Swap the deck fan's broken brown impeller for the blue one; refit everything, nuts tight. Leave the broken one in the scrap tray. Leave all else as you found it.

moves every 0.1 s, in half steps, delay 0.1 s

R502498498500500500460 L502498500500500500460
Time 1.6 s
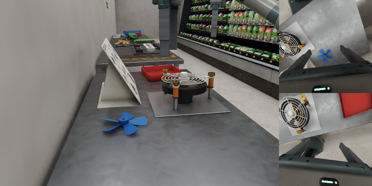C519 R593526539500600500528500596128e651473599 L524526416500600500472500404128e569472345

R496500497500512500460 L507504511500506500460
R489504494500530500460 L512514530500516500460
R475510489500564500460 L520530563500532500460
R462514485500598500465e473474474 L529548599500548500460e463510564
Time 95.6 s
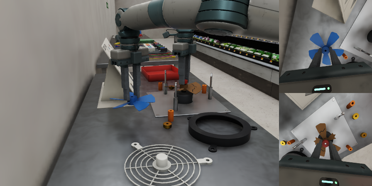C519 R549571489500600500542500591029e593502562 L497566445499600500576501565033e549493377

R500498502502350502500 L555444542500482498500
R500498502502350502500 L537464527500488498500
R500498502500350502500e496514497 L520480515
R500498502500372502500
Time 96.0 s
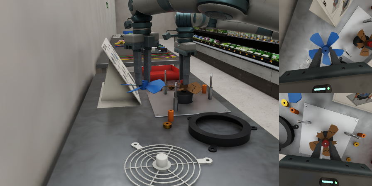C519 R549571489500600500460500592029e593506562 L505557452500600500569500572033e550488379

R500498502500416502500 L504496503
hold
hold
hold
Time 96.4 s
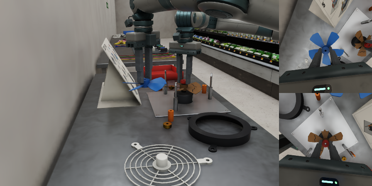C519 R549571489500600500423501564029e593506562 L506557452500600500569500573033e550488379

hold
R502498500500500500500
hold
hold
hold
R502498500500500500500
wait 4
R502498500500500500513
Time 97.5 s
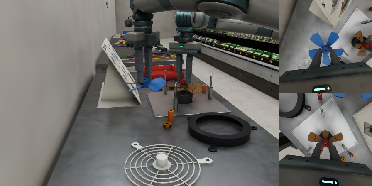C519 R549571489500600499422501563029e593506562 L506557452500600500569500573033e550488379

hold
hold
hold
R502498500502522500534
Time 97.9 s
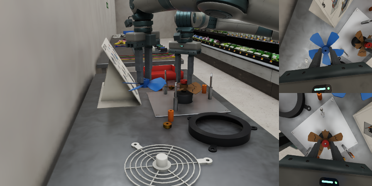C519 R549571489500600500422501563042e593506562 L505557452500600500569500573033e550488379

R502498502502560500500
R502498502502598502500
R502498502500624502500
R502498502500640502500
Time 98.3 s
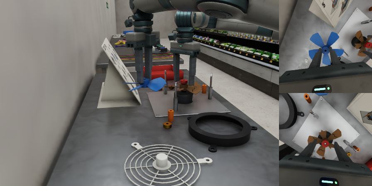C519 R548571490500600500456500590076e593505562 L505557452500600500569500573033e550488379

R502498500498646500500e502484498
R502498500498650500500
R502498500500650500500
R504498501500650500500
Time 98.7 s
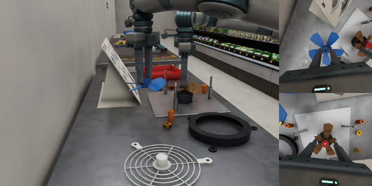C519 R548571490500600500538500593076e594502562 L506557452500600500569500573033e550488379

R502498500500650500500
R504498501500652500500e503478496
R504498503500652500500
R504498501500652502500
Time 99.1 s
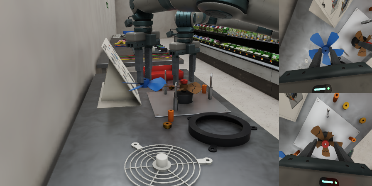C519 R549570490500600500595500532076e594498561 L505557452500600500569500573033e550488379

R504498501500650502500
R502498500500650502500
R502498500498650500500e503478494
R502498500498652500500
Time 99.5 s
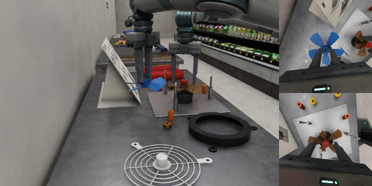C519 R549571490500600500586500450076e595495561 L506557452500600500569500573033e550488379

R502498498500652500500
R504498501500652500500
R504498499500650500500e504470488
R502498500500650502500
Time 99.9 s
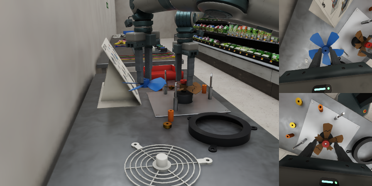C519 R549571490500600500518500402076e596490560 L505557452500600500569500573033e550488379

R502496500500650502500
R502498500500640500460
R502498500500598500460
R502498500500554500460
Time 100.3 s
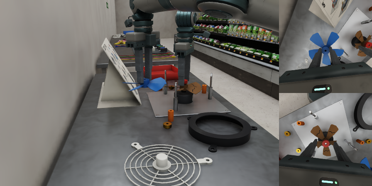C519 R549571490500600500444500417041e597485558 L506557452500600500569500573033e550488379

R502498498500520500460
hold
hold
R504498501500490500500
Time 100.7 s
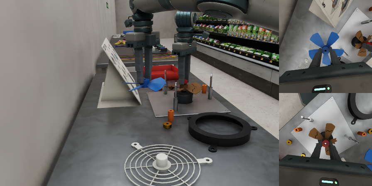C519 R549571490500600500437500422029e597484558 L505557452500600500569500573033e550488379

R504498503500448500500
R504498503502400500500
R504498503500366500500e493530507
R504498503500352500500
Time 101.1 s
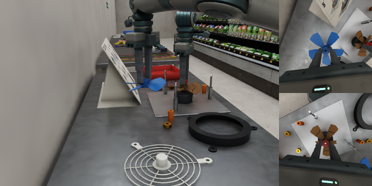C519 R549571489500600500475500403029e596487559 L505557452500600500569500573033e550488379

R504498503500348500500
R504498503500348500500
R503498504500348500500
R503498504500346500500e493530505
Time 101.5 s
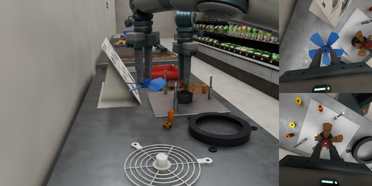C519 R549570489500600500557500418029e595492560 L505557452500600500569500573033e550488379

R503498504500346500500
R501498504502346500500
R501498504500346500500
R501498504500346500500
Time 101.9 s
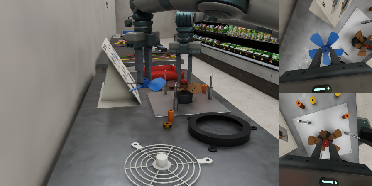C519 R549570489500600500600500491029e594497561 L506557452500600500569500573033e550488379

R501498504500346500500e496526503
R501498504500348502500
R499498504500348502500
R499498504500346502500
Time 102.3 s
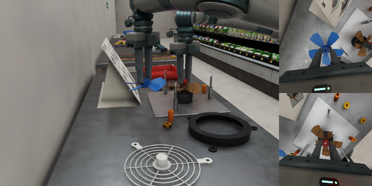C519 R549570489500600500572500570029e594501562 L506557452500600500569500573033e550488379

R499498504500346502500e496518499
R499498504500346500500
R500498502500346500500
R500498502500346500500
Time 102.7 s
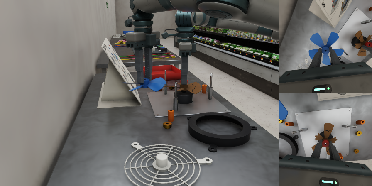C519 R549570489500600500493500600029e593503562 L506557452500600500569500573033e550488379

R500498502500346500500
R500498502500358502500
R500498502500400502500
R500498502500446500500
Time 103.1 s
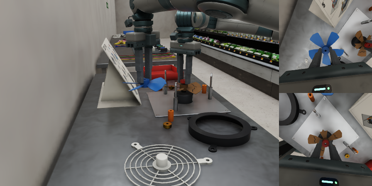C519 R549570490500600500424500565029e593507562 L506557452500600500569500573033e550488379

hold
hold
hold
R502498500
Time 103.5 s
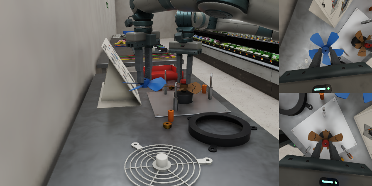C519 R549570490500600500419500558029e593507562 L506557452500600500569500573033e550488379

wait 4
R502498500500500500513
hold
hold
hold
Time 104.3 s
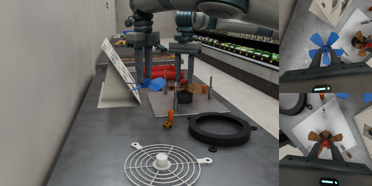C519 R549570490500600501419500558042e593507562 L505557452500600500569500573033e550488379

R502498500500522500534
R502498500500566502500
R500498502500610502500
R502498502500636502500
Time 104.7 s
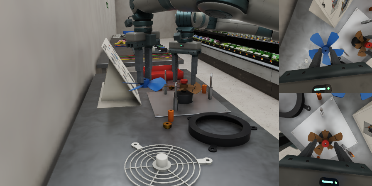C519 R549570490500600501432500573076e593506562 L505557452500600500569500573033e550488379

R502498502498646500500e502488500
R502498500498650500500
R502498500500650500500
R502498500500650500500
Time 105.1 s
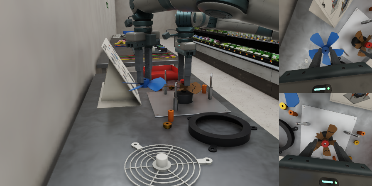C519 R548570490500600500507500600076e593504562 L506557452500600500569500573033e550488379

R502498500500650500500e502484498
R504498501500652500500
R504498503500652500500
R504498501500652502500
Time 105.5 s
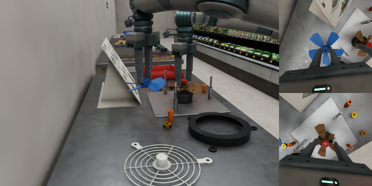C519 R549570490500600500580499560076e594501562 L506557452500600500569500573033e550488379

R504498501500650502500e504478499
R504498501500650502500
R502496500500650500500
R502498500500652500500
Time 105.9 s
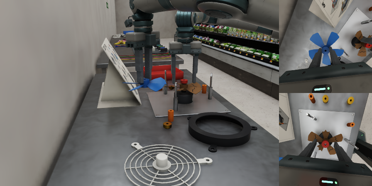C519 R549570490500600500598500479076e594497561 L506557452500600500569500573033e550488379

R502498500500652500500e503474492
R502498500500652502500
R504498501500650502500
R502498498500650502500
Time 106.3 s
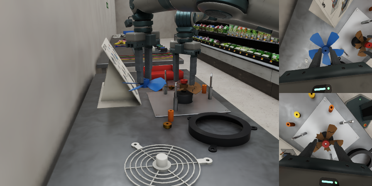C519 R549570490500600500548500412076e595492560 L505557452500600500569500573033e550488379

R504498499498650500500
R502498498500650500500e504472488
R502498500500630500460
R502498500500586500460
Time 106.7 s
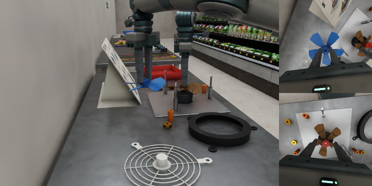C519 R549570490500600500466500406076e596488559 L505557452500600500569500573033e550488379

R502498500500542500460
R502498500500514500464
hold
hold
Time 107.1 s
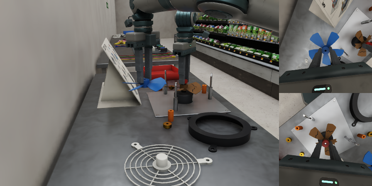C519 R549570489500600500441500419029e596486558 L505557452500600500569500573033e550488379

R504498503500478500500
R504498503500432500500
R504498503500390500500
R504498503500362500500
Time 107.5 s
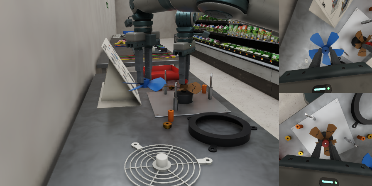C519 R549570489500600500459500409029e596489559 L505557452500600500569500573033e550488379

R504498503500354500500e493530507
R504498503500350500500
R503498504500350500500
R503498504500348500500
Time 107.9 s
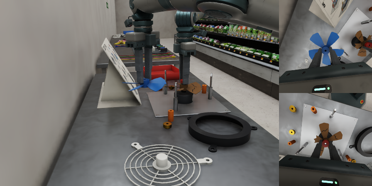C519 R549570489500600500539500408029e595493561 L505557452500600500569500573033e550488379

R501498504500348500500
R501498504500348500500e496526503
R501498504500348500500
R501498504500348500500
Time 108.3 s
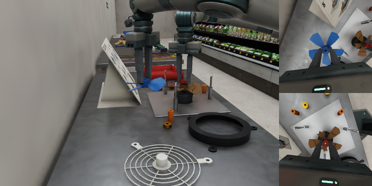C519 R549570490500600500595500469029e594497561 L506557452500600500569500573033e550488379

R502498502500348500500
R502498502500350500500
R502498502500350500500e496522501
R502498502500348500500
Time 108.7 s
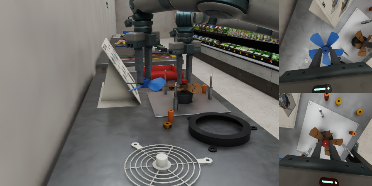C519 R549570490500600500586499552029e593501562 L505557452500600500569500573033e550488379

R502498502500348500500
R502498502498348500500
R502498502498348500500
R502498502498348500500e498520502
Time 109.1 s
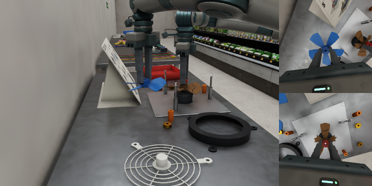C519 R549570489500600501517499599029e593505562 L506557452500600500569500573033e550488379

R502498502500350500500
R502498502500350500500
R502498502500370500500
R502498502500414500500
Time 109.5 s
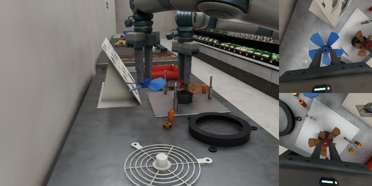C519 R549570489500600500437499578029e593507562 L506557452500600500569500573033e550488379

hold
hold
hold
hold
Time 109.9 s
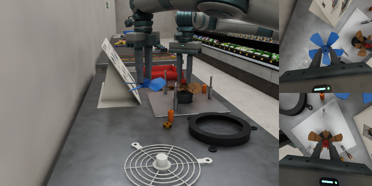C519 R549570489500600500418500557029e593508562 L506557452500600500569500573033e550488379

R502498502500500500513
hold
hold
hold
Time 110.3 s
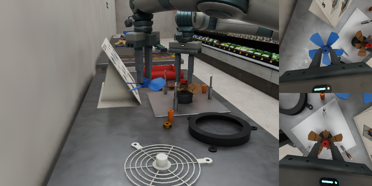C519 R548570490500600500418500557042e593508562 L505557452500600500569500573033e550488379

R502498500500506500534
R502498500500544500500
R502498500500590500500e500490498
R502498500500626500500
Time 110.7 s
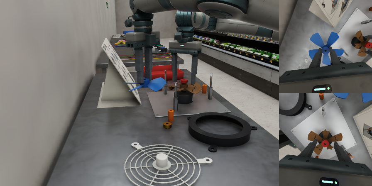C519 R548570490500600500426500567076e593507562 L506557452500600500569500573033e550488379

R502498500500644500500
R502498500500648500500e501484496
R502498500500650500500
R502498500500650500500
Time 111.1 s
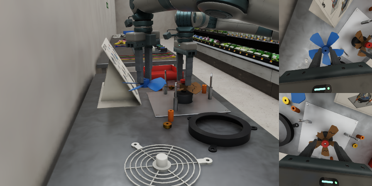C519 R548570490500600500496500600076e593504562 L506557452500600500569500573033e550488379

R504498501498652500500
R504498501498652502500e504482501
R504498503500652502500
R504498503500650500500
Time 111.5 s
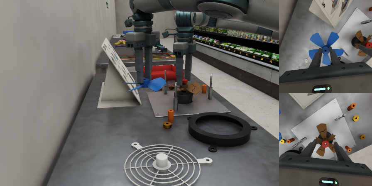C519 R549570490500600500573500569076e594501562 L505557452500600500569500573033e550488379

R502498500500650500500
R502498500500650500500
R502498500500652500500e503480496
R504498501500652502500
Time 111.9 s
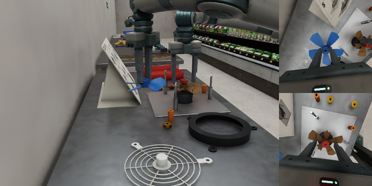C519 R549570490500600500600500490076e594498561 L505557452500600500569500573033e550488379

R504498501500652502500
R504498499500650502500e505472495
R502498498498650500500
R502498498500650500500
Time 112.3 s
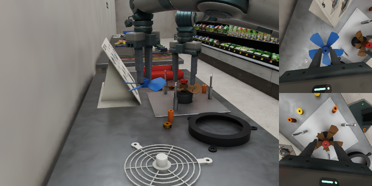C519 R549570490500600500558500418076e595493561 L506557452500600500569500573033e550488379

R502498500500650500500
R502498500500650500500
R502496500500646502460e503474490
R502496500500608500460
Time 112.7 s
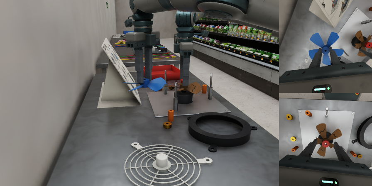C519 R549570490500600500476500403076e596489559 L505557452500600500569500573033e550488379

R504498501500562500460
R502498500500526500460
R502500500500508500465
hold
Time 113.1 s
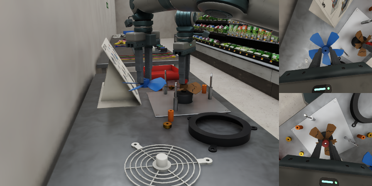C519 R549570489500600500442500418029e596487559 L505557452500600500569500573033e550488379

R502500502500494500500
R504498503500458500500
R504498503500414500500
R504498503500378500500e495526507
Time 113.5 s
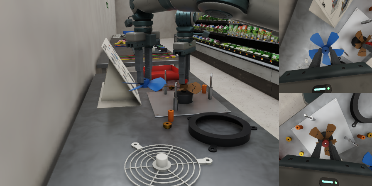C519 R549570489500600500452500412029e596488559 L506557452500600500569500573033e550488379

R504498503500362500500
R504498503500356500500
R504498503500354500500
R501496504500354500500
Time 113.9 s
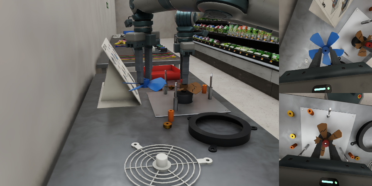C519 R549570489500600500526500403029e595493560 L505557452500600500569500573033e550488379

R501496504500354500500e495528505
R501496504500354500500
R501496504500354500500
R501496504500354500500
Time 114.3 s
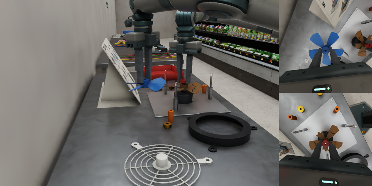C519 R549570489500600500589500454029e594497561 L506557452500600500569500573033e550488379

R501496504500354500500e496522501
R501496504500354500500
R501494504500354500500
R501494504500354500500
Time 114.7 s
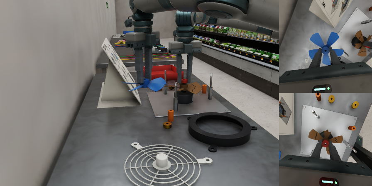C519 R549570489500600500594500535029e594501562 L506557452500600500569500573033e550488379

R499494504500354500500
R499494504500354500500e496516499
R500494502500354502500
R500494502500354500500
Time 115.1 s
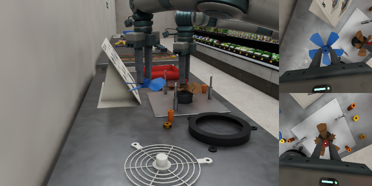C519 R549570489500600500538500593029e593504562 L506557452500600500569500573033e550488379

R500492502500354500500
R502496502500354500500
R502496502500360502500
R502496500500396502500
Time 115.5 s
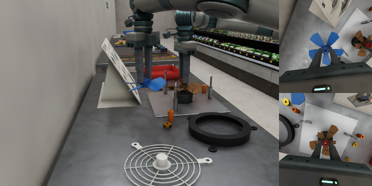C519 R549569490500600500457500591029e593507562 L505557452500600500569500573033e550488379

R502498502500440500500
hold
hold
hold
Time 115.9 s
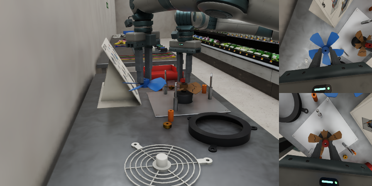C519 R549569490501600500428501570029e593508562 L506557452500600500569500573033e550488379

hold
R502488500
R502478500
R502466500e501474494
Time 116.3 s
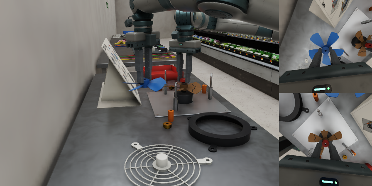C519 R549568490501600500428501569029e593507562 L505557452500600500569500573033e550488379

R502460502e503472496
R504456515500504502500
R508458531500510502500
R511474556500518500500
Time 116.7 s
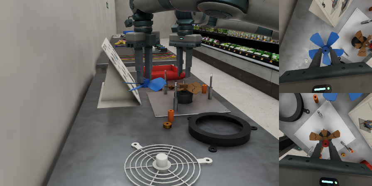C519 R549561491500600500429500571029e594502563 L505557452500600500569500573033e550488379

R515494581500526500500
R518514605500532500500
R522526622500538500500
R522532624500538500500
